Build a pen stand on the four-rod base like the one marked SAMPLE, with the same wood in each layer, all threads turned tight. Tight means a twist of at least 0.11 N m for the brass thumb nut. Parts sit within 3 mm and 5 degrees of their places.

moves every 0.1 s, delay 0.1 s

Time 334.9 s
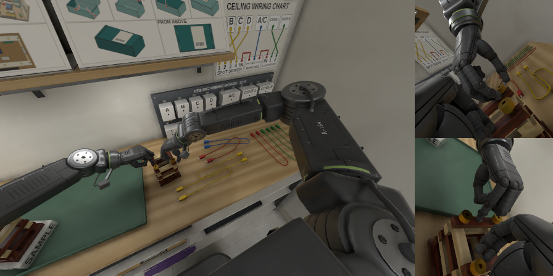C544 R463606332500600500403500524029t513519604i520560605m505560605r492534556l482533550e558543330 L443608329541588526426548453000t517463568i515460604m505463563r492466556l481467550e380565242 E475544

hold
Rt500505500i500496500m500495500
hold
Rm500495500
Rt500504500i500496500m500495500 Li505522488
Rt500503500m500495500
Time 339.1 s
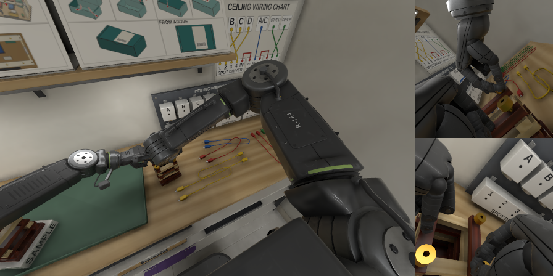C544 R463606331500600500492500600000t514535603i518538601m505556605r492536547l482535542e532532328 L444608329541587526426549453000t517463568i514457605m505463563r492466556l481467550e381565242 E475544

R501500501500500500500t504528483i500501500m499472484
Li506526485
Li505525486
Ri500502501
R500500501500500500500
hold
Rt504527483 Li505524486
Rt504526483i501503501
R500500501500500500500t502526483i501505502m499471483
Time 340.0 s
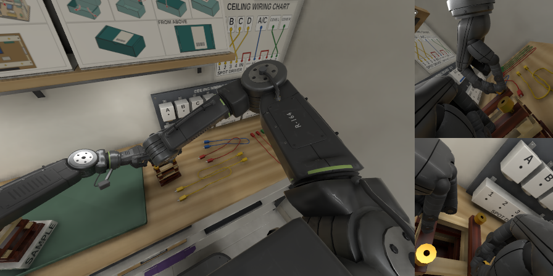C544 R462606331499600500491500600000t514535602i519538601m505557605r492536547l482535542e531532328 L443608329541587526426549453000t517463568i514459605m505463563r492466556l481467550e380565242 E475544

Rt502525483i501506502
Rt502524484i502507503
Rt502523484m499471482
Rt500517489m500476487
Rt498504496i502506501m500490496
Rt497492501i502505501m499500500
R500502500t497491501i503506501m500501500
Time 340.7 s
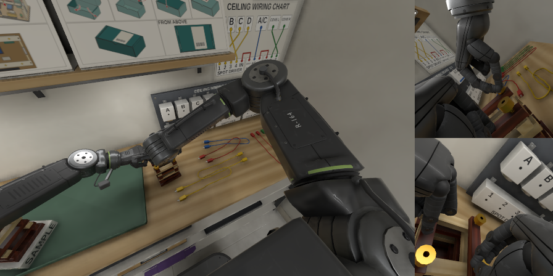C544 R462606331499600500491500600000t512537599i519540601m504557605r492536547l482535542e531532328 L443608329541587526426549453000t517463568i514459605m505463563r492466556l481467550e380565242 E475544

Rt498491501i503506502m500502500
Rt500494501m500502499
Rt501493501i501508502m500504499r500500501l500500501
Rt501490503i501516503m501508499l500499503
Rt501490503i498519503m501505500r500499505l501497503
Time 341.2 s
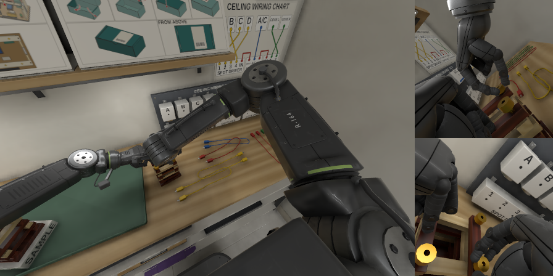C544 R462606331499600500491500600016t511526601i522547603m504562605r492535548l482535543e531532328 L443608329541587526426549453000t517463568i514459605m505463563r492466556l481467550e380565242 E475544

Ri498513502m501501500r500500504l500499503
Rt501497502i499505501m500497501r500499502
Ri500499500m500496500r500500502l500500502
Rm500496500 Li505523487
hold
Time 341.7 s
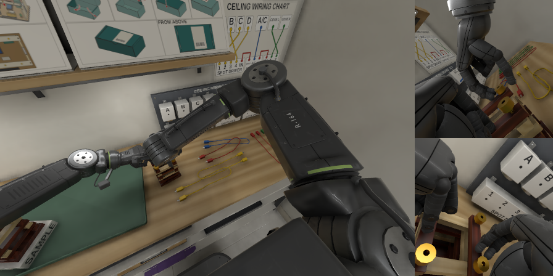C544 R462606331499600500491500600032t512517604i521562606m505563605r492535552l482533547e531532328 L443608329541587526426548453000t517463568i514460605m505463563r492466556l481467550e380565242 E475544

Rr500500502l500500501
Rt501501500i499499500l500500501
Rl500500501
R500500501500499500500l500500501 Li505523487
R502500503499496499500r500499501l501500501e503490498
R503500504499490499500
R502500503500484500500l501500501
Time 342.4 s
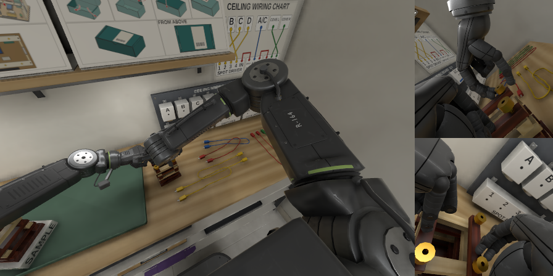C544 R463606331500600500488500599030t513518604i520560605m505561605r492534555l482533549e531531328 L443608329541587526426548453000t517463568i514459605m505463563r492466556l481467550e380565242 E475544

R501501502500480500500l500500501
R500501501500478500500
R500500501500477500500
R500500501500476500500
R500500501500476500500 Li505522487
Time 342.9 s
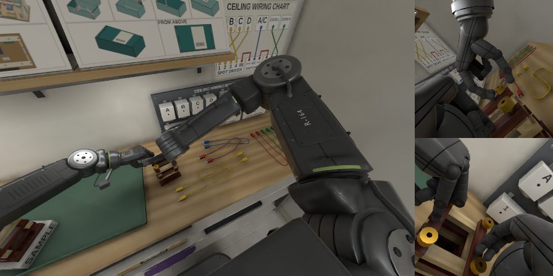C544 R463606332500600500460500592030t513518604i520560605m505561605r492534555l482533550e538530328 L443608329541587526426548453000t517463568i514459605m505463563r492466556l481467550e380565242 E475544

R500500501500476500500e520498500
R500500501500477500500
R500500501500477500500
R500501501500477500500 Li505523487
R500500501500476500500
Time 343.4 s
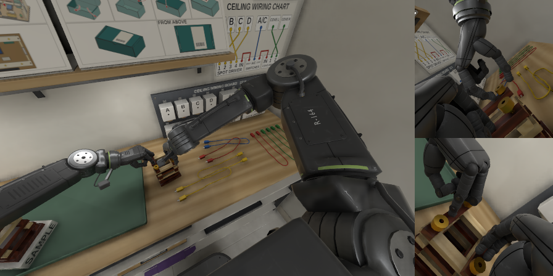C544 R464606332500600500432500574030t513518604i520560605m505561605r492534555l482533550e545529329 L443608329541587526426549453000t517463568i514459605m505463563r492466556l481467550e380565242 E475544

R500500501500476500500e511494497
R500500501500476500500
R500501501499477500500e511500499
R500500502499477500500e511505500
R500500502500478500500e511507501
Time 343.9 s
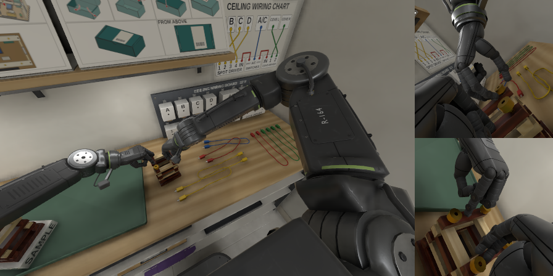C544 R464606332501600500412501547030t513518604i520560605m505561605r492534555l482533550e550528328 L443608329541587526426548453000t517463568i514459605m505463563r492466556l481467550e380565242 E475544

R499500502500481500500
R499500501500486500500e506506501
Li505524487
hold
Li505523487
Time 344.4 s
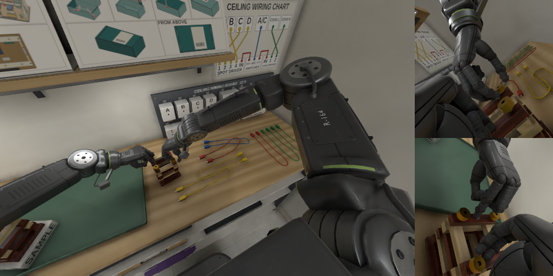C544 R464607332501600500404501527030t513518604i520560605m505561605r492534555l482533550e553530328 L443608329541587526426548453000t517463568i514460604m505463563r492466556l481467550e380565242 E475544

hold
hold
hold
hold
R497501500500499500500 Li505522488
R496501499500498501500 Li504521488
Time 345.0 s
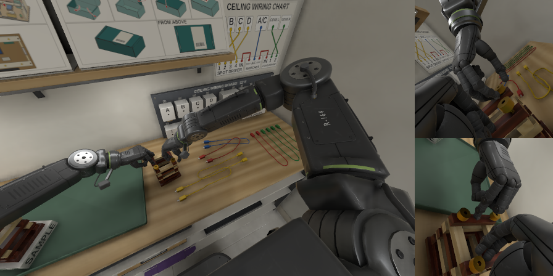C544 R464606332501600500404501526030t513518604i520560605m505561605r492534555l482533550e554531328 L443608329541588526426548453000t517463568i514460604m505463563r492466556l481467550e380565242 E475544

R496501499
R497501499500498500500
hold
hold
hold
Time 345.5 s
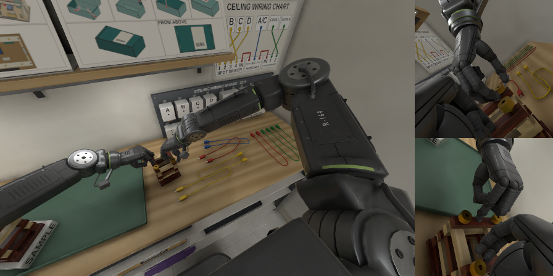C544 R463607332500600500403500524030t513518604i520560605m505561605r492534555l482533550e553531328 L443608329541587526426548453000t517463568i514459605m505463563r492466556l481467550e380565242 E475544

hold
Rt500505500i500495500m500495500
hold
Ri500495500m500495500
Rt500504500i500495500m500495500 Li505522488
Rt500504500i500495500m500495500
Ri500494500m500495500
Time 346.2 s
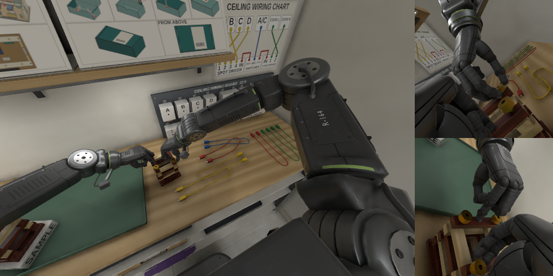C544 R463607332500600500403500524019t513523604i520554605m505555605r492534555l482533550e553531328 L443608329541587526426548453000t517463568i514459605m505463563r492466556l481467550e380565242 E475544

Rt500504500i500494500m500495500
Rt500499500i500494500m500500499
Rt500501499i500498499m500498499
Rt501515495i499493497m500492496r500500499l500500499 Li505522488
Rt503526489i498489494m500487494r500500497l500500498
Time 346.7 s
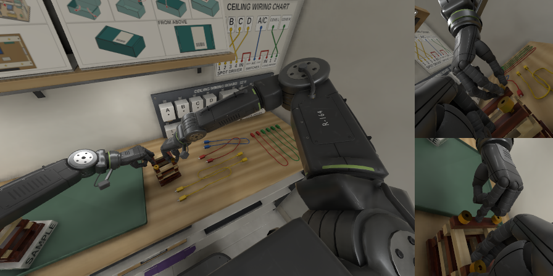C544 R463607332500600500403500524012t513525604i520548606m505552605r492534555l482533550e553531328 L443608329541587526426548453000t517463568i514459605m505463563r492466556l481467550e380565242 E475544

Rt503527489i497488495m499486494l501500498
Rt503525489m499487494l501500498 Li505521488
Rr500500498l501501498
Ri498488495r500500498
Rr500500498l500500498
Li505522488
Rr500500498l500500498
Li505522487
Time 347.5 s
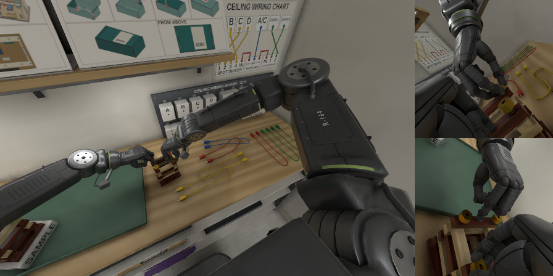C544 R463607332500600500403500524008t512528604i520547605m505550605r492533550l482533545e553531328 L443608329541587526426548453000t517463568i514459605m505463563r492466556l481467550e380565242 E475544

Li505522488
Rr500501498l500501498
hold
R499500500500502500500
R499500500499510500500
R499500500499520500500r499501499l500501500
R499500500500531500500
R499500501500540500500e489509503 Li505522487
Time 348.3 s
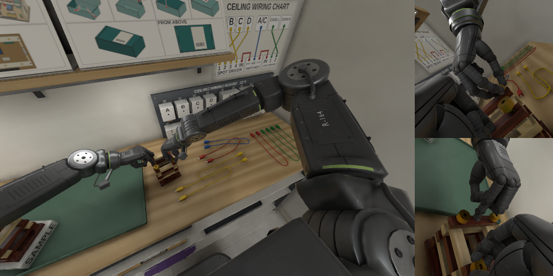C544 R463607332500600500405500533008t511529604i521547605m505551605r492535547l482535543e553532328 L443608329541588526426548453000t517463568i514459605m505463563r492466556l481467550e380565242 E475544

R499500501501545500500t507524490m500485493r500501500
R499500501501547500500 Li505523487
R499500502501548500500t506524489i497490495m499482491e467502502
R500500502500548501500t505522490i497492496m497482491e461495499
R500500502500548500500t507526487i497492496m495480489e454482494
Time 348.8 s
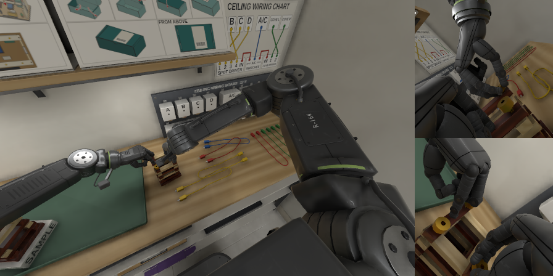C544 R463606332500600500441500580006t511530603i520544604m509553606r491536547l482535543e546535330 L443608329541587526426549453000t517463568i514458605m505463563r492466556l481467550e380565242 E475544

R501500502500546500500t509529485i498491496m494478488e452474489 Li505525486
R502500502501533499500t511531482i498489494m495476486
R503500502501519499500i498490495
Rt511531482i497493496 Li506526485
Ri498496498m498475485
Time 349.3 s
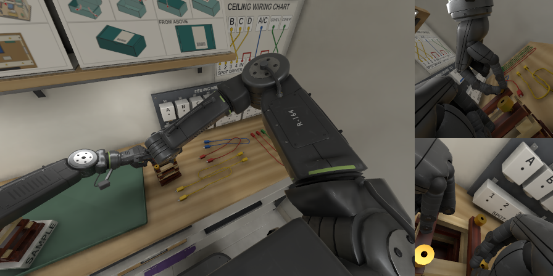C544 R463606332500600501490499600003t512531603i520539602m506554606r491536547l482535543e531528327 L444608329541587526426549453000t517463568i514458605m505463563r492466556l481467550e381565242 E475544

hold
Rt499526485i498489495m499476487 Li506527484
R500501499500500500500t497519489m500482491
Ri496482492
Rt498520488i497481491m500483491
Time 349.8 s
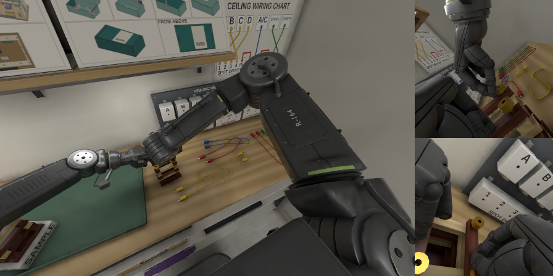C544 R463606332500600501493499600000t520542599i519546605m504547604r491536547l482535543e529528326 L444608328541587526426549453000t517463568i514459605m505463563r492466556l481467550e380565242 E475544

R501501497499499500500t498520487
hold
Rt497515491i497484492m500487492r500500501l500499501
Rt495498500i499497497m500499497l501498502
Rt493479504i500511500m501510500r500498505l500499504
